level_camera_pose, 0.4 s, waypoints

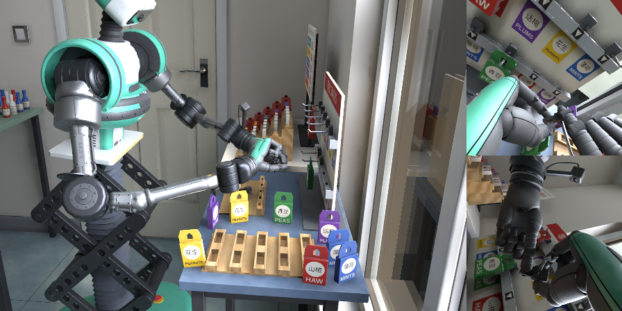R 138 416 1128, 85 38 37, -7 -62 78, 6, tips 15 32 124, 16 62 125, 7 44 64, -10 41 57, -22 41 51. L 135 437 1151, 23 28 -93, -94 -17 -28, 0, tips 15 -36 124, 16 -55 126, 7 -44 67, -10 -42 59, -21 -40 54. Base. Camera 583, 0 33 94, 100 0 0
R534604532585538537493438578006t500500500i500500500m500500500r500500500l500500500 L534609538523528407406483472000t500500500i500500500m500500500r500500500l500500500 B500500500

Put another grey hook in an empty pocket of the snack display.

R534604532585537537493438578000t502513496i502487496m500501499r500503498l500501500 L534609538523528407406483472007t500506500i499493500m500501503r500502503l500501502
